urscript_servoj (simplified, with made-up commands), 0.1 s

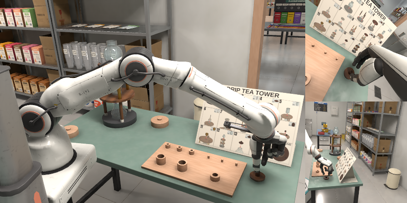R joints 80 59 62 30 56 -103, 313 -714 70, 0 0 -100, 94 -34 0, 31, tips 21 40 177, 34 93 178, 9 93 178, -14 57 94, -30 56 85. Torso joints 474. Camera -640 -561 731, 89 24 -39, 23 -97 -5
servoj([1.3974, 1.0371, 1.0771, 0.5245, 0.9698, -1.7928])
rq_move(196)
set_thumb([0.021, 0.040, 0.177])
set_index([0.034, 0.093, 0.178])
set_middle([0.009, 0.093, 0.178])
set_ring([-0.014, 0.057, 0.094])
set_little([-0.030, 0.056, 0.085])
set_torso([0.474])

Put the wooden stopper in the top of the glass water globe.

servoj([1.3984, 1.0511, 1.0726, 0.5327, 0.9634, -1.8005])
rq_move(208)
set_thumb([0.021, 0.045, 0.177])
set_index([0.034, 0.089, 0.178])
set_middle([0.009, 0.088, 0.178])
set_little([-0.030, 0.056, 0.084])
